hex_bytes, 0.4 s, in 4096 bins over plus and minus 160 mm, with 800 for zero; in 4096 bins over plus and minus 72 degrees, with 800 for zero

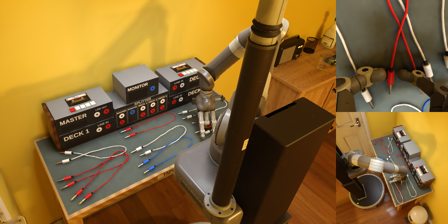R 220 989 1142, 1 100 -7, 15 -7 -99, 20, tips 0 -23 158, 30 125 157, 0 21 160, -30 125 157. Camera 996, 3 63 78, 100 -4 0

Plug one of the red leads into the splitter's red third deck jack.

800800800800800800F6180083D7FF8008008008007AE800800800800
